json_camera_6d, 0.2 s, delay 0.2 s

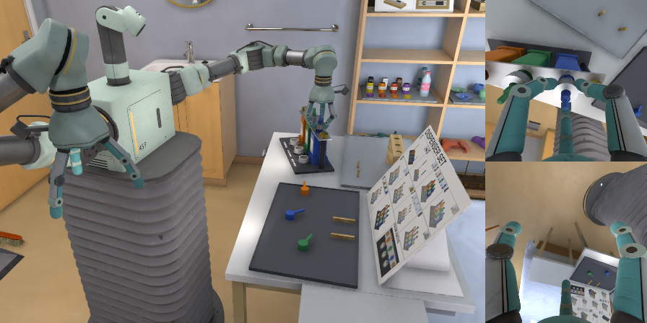R -269 43 703, 2 88 47, 38 -44 81, 142, tips 0 -82 147, 71 41 147, -71 41 147. L 286 -141 1458, 3 88 47, 68 33 -65, 33, tips 0 24 146, 21 -11 146, -22 -13 146. Base. Camera 1537, -2 -88 -47
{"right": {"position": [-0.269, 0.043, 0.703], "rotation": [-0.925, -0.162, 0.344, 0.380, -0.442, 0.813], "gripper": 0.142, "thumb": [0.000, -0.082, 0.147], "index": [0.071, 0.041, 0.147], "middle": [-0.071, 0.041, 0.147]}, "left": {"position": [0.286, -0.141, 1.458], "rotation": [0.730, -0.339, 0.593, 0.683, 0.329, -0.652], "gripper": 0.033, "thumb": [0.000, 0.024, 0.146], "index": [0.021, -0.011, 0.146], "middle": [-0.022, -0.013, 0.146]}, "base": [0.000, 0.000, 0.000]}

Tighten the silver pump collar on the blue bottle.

{"right": {"position": [-0.270, 0.043, 0.703], "rotation": [-0.925, -0.162, 0.344, 0.380, -0.442, 0.813], "gripper": 0.142, "thumb": [0.000, -0.082, 0.147], "index": [0.071, 0.041, 0.147], "middle": [-0.071, 0.041, 0.147]}, "left": {"position": [0.286, -0.141, 1.458], "rotation": [0.957, 0.114, -0.266, -0.288, 0.457, -0.842], "gripper": 0.018, "thumb": [0.000, 0.015, 0.143], "index": [0.009, -0.006, 0.141], "middle": [-0.008, -0.009, 0.141]}, "base": [0.000, 0.000, 0.000]}
